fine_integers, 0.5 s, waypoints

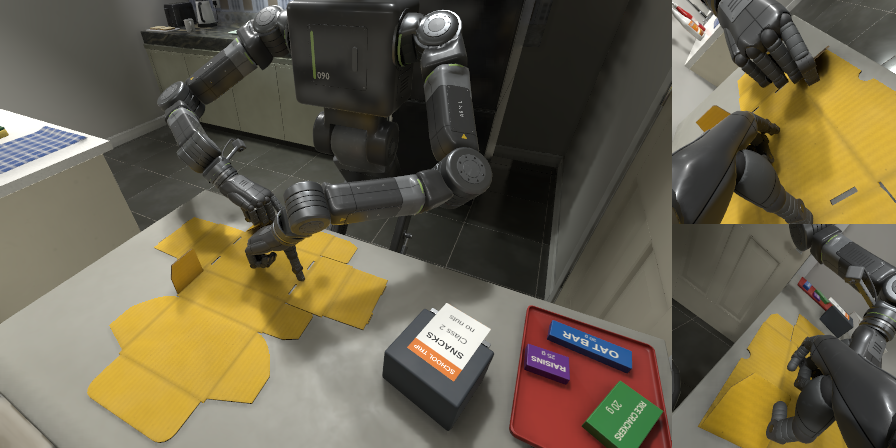R 377 -32 33, -1 20 -98, -4 98 20, 26, tips 15 19 106, 16 76 108, 6 44 74, -10 40 66, -21 39 60. L 466 55 12, 1 1 -100, -1 100 1, 73, tips 15 13 123, 15 -108 123, 6 -44 75, -10 -40 67, -21 -39 60. Base. Camera 861 433 537, -68 -39 -62, -48 88 -3
37713,-3221,3341,697,-31226,-3222,2611,1539,1879,10584,1610,7611,10771,586,4369,7390,-992,4041,6621,-2107,3919,5952,46581,5507,1169,-80,31347,84,7343,1481,1282,12276,1538,-10767,12283,602,-4354,7476,-983,-3984,6658,-2126,-3930,5984,0,0,0

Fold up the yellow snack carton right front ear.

37689,-2180,863,680,-31237,-3246,2814,1586,1705,10674,1596,7621,10774,585,4368,7380,-998,4062,6617,-2158,3940,5916,46323,5681,-167,-3,31433,68,5841,1381,182,12576,1673,-10812,12210,566,-4318,7526,-1003,-3981,6668,-2112,-3927,5973,2,-3,-1
